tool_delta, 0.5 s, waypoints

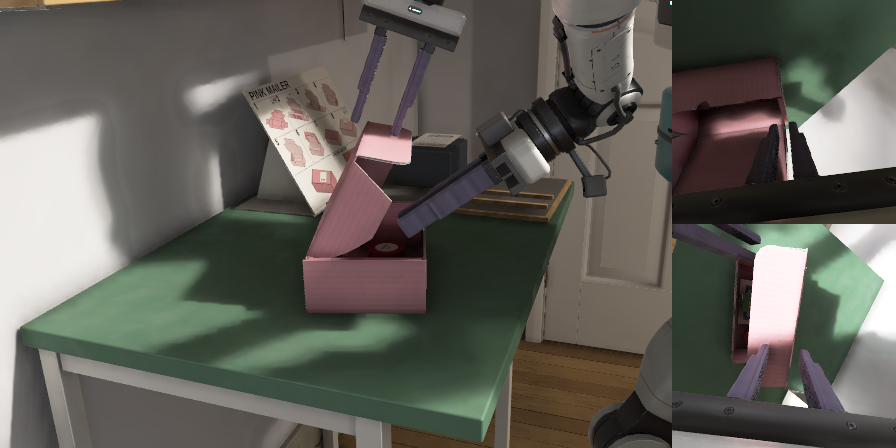R 47 185 946, -35 94 3, -93 -35 12, 45. L 76 278 789, -82 57 9, -11 0 -99, 16. Camera 1200, -2 33 94, 100 5 0

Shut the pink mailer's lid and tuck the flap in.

R500499502500500500501 L471543521514537487485
